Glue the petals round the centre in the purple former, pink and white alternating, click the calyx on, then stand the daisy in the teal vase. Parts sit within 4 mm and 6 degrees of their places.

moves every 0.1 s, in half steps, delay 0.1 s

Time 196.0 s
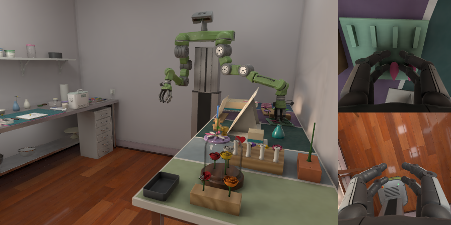C513 R491580723483593467422508562031t518476646i518523647m482523647r482477647e535545809 L704601649505600499479500402017t518517646i518484645m482482646r482517646e655514708

hold
hold
hold
hold
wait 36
L499492503
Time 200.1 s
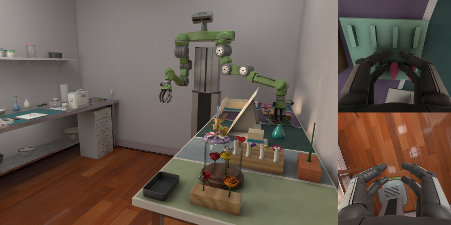C513 R491580723483593467422508562031t518476646i518523647m482523647r482477647e535545809 L704601649505600499479500402017t518517646i518484645m482482647r482517646e655514708

L499486503
L498482504
L496476505500502500500
L491462505501508497500
L488448507501516495500
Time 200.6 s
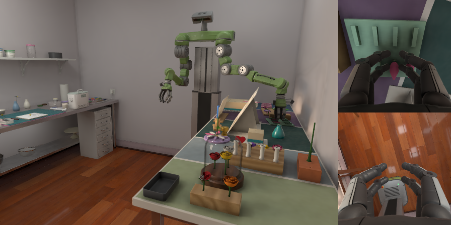C513 R491580723483593467422508562031t518476646i518523647m482523647r482477647e535545809 L704597650505600498478500403017t518517646i518484645m482482647r482517646e653512709

L479432512500524493500
L472418515499532491500
L466404518500540488500
L463392520499546487500
L461388521497548488500
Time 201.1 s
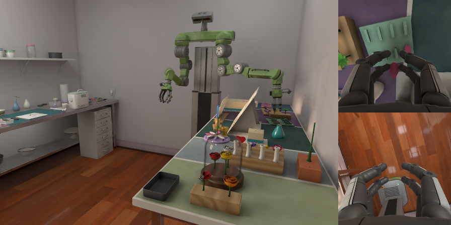C513 R491580723483593467422508562031t518476646i518523647m482523647r482477647e535545809 L698579652513599496455502411017t518517646i518484645m482482647r482517646e645509717

L463386520497550488500
L463386520497550488500
L461388521496548489500
L463388520494546490500
L466396521492546491500
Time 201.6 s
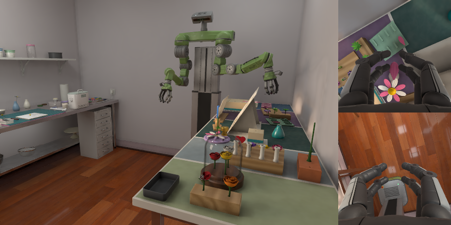C513 R491580723483593467422508562031t518476646i518523647m482523647r482477647e535545809 L688548657521596484421507439017t518517646i518484645m482482647r482517646e635513728

L471410518493540492500
L477426516494532494500
L486450511498522497500
L491472505499512498500
L497486502
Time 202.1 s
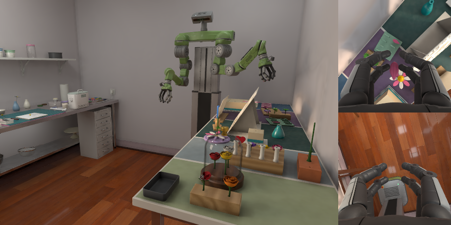C513 R491580723483593467422508562031t518476646i518523647m482523647r482477647e535545809 L681526660521593471406511468017t518517646i518484645m482482647r482517646e634514729

hold
L499498503
hold
hold
B501500500
L499498503500502500500 B502499500
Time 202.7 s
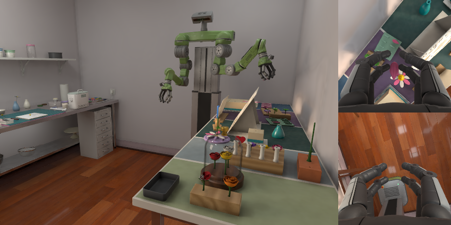C513 R491580723483593467422508562031t518476646i518523647m482523647r482477647e535545809 L680525660521593470405511469017t518517646i518484645m482482647r482517646e634514729

B504499499
B505498499
B507498498
B508497498
B509497498
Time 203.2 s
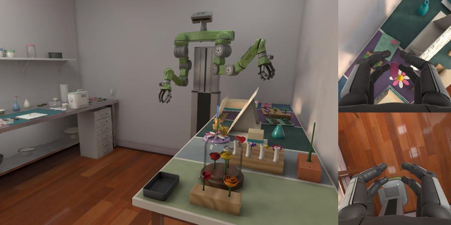C513 R489580722483593467422508562031t518476646i518523647m482523647r482477647e534545808 L679525658520593470405511470017t518517646i518484645m482482647r482517646e632514727

B509497498
B509497498
B509497498
B509497498
B509497498
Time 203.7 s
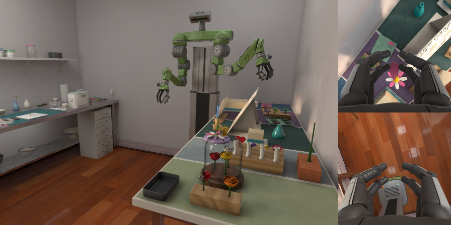C513 R485580719483593467423508563031t518476646i518523647m482523647r482477647e530545804 L673525654520593470405511471017t518517646i518484645m482482647r482517646e628514723

B509497498
B508497498
B507498498
B505498499
B504499499
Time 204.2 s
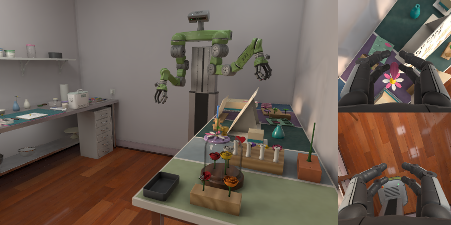C513 R481580716482593467423508563031t518476646i518523647m482523647r482477647e527545802 L669525650520593470405511472017t518517646i518484645m482482647r482517646e624514720

hold
hold
B501499500
B503499500
B504499499
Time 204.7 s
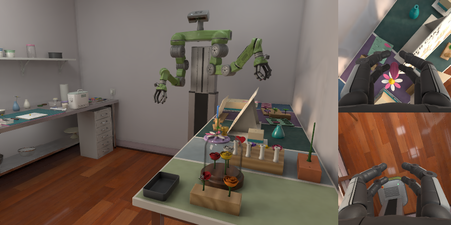C513 R480580716482593467423508564031t518476646i518523647m482523647r482477647e526545801 L668525649520593470405511472017t518517646i518484645m482482647r482517646e623514719

B505498498
B507497498
B508497499
B509498498
B509497498
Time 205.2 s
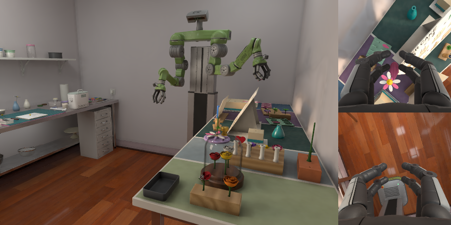C513 R477580714482593467423508564031t518476646i518523647m482523647r482477647e523545799 L665525646519593470404511473017t518517646i518484645m482482647r482517646e620514716

B509497498
B509497498
B510497498
B510497498
B509497498
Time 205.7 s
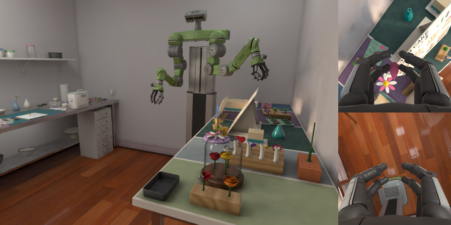C513 R473580711482593467424508565031t518476646i518523647m482523647r482477647e520545795 L660525642519593470404511473017t518517646i518484645m482482647r482517646e616514712

B507497498
B506498498
B505498499
B504499499
hold
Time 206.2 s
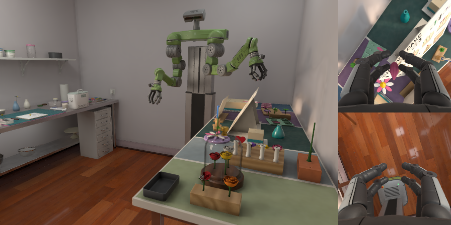C513 R469580709482593468424508565031t518476646i518523647m482523647r482477647e517545793 L656525638519593470404511474017t518517646i518484645m482482647r482517646e612514709

B502500499
B506498499
B514495497
B523492495
B532489493
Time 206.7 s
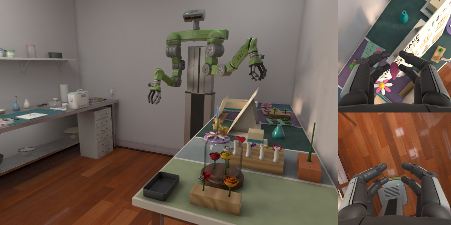C513 R467579708481593467425508565031t518476646i518523647m482523647r482477647e514545791 L654525636518593469404511474017t518517646i518484645m482482647r482517646e610514706

B539487491
B546484489
B551483488
B554481488
B556481487
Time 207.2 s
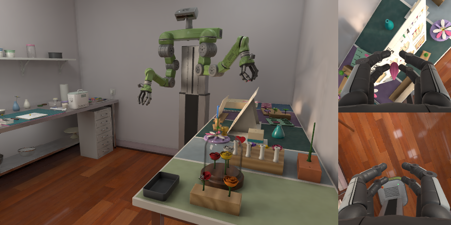C513 R447580695480593468427508568031t518476646i518523647m482523647r482477647e497545777 L630525617518593469403511478017t518517646i518484645m482482647r482517646e589514690

B558480487
B558480487
B556480487
B553482487
B548484488
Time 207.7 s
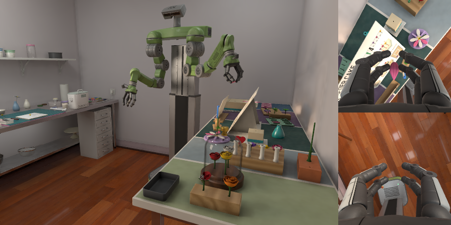C513 R418580679479593469431508572031t518476646i518523647m482523647r482477647e473545759 L597525592516593468402511483017t518517646i518484645m482482647r482517646e560514667

B543485490
B537487492
B529490494
B521493495
B512496497
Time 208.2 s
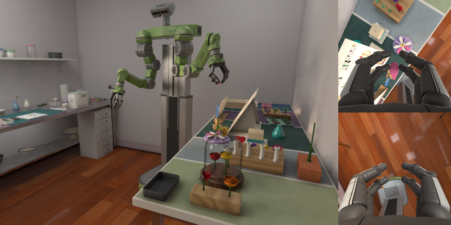C513 R396580669478593470433508574031t518476646i518523647m482523647r482477647e455545747 L573525576515593467402511486017t518517646i518484645m482482647r482517646e539514652

hold
hold
hold
hold
hold
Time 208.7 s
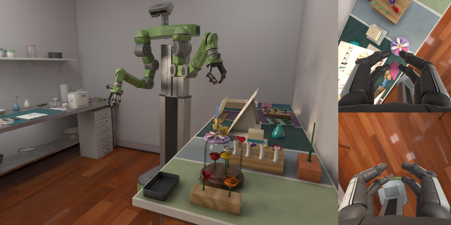C513 R394579669477593470434508574031t518476646i518523647m482523647r482477647e452545746 L570525575515593467402511487017t518517646i518484645m482482647r482517646e536514650

hold
hold
hold
hold
L500498496503504501500
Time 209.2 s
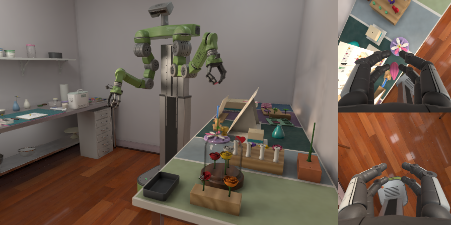C513 R394580668478593470434508574031t518476646i518523647m482523647r482477647e452545746 L569525574515593467402511487017t518517646i518484645m482482647r482517646e536514650

L496500481507512503500
L490502457515524505500e517474447
L484502435520532506500
L481506418526540505500
L478514410531546505500
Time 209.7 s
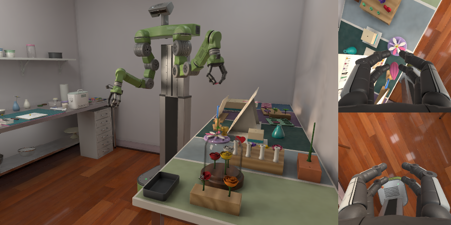C513 R394580668478593470434508574031t518476646i518523647m482523647r482477647e452544746 L568525565507597475400508503017t518517646i518484645m482482647r482517646e539508640

Re500502500 L477528420527544502500e509442410
Re500504500 L480548435522536501500e501464429
L485574460512524500500e498508454
L490594480504514500500
L497610495502506499500
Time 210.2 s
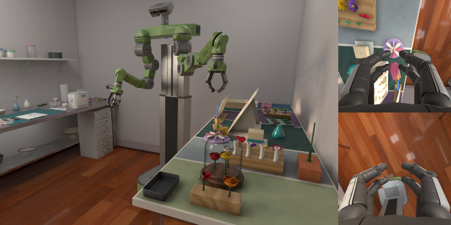C513 R394580668478593470434508574031t518476646i518523647m482523647r482477647e452545746 L563537546499600499407500538017t518517646i518484645m482482647r482517646e542496618

L500616500
L502624503
L500624504
L499622503
L499618503
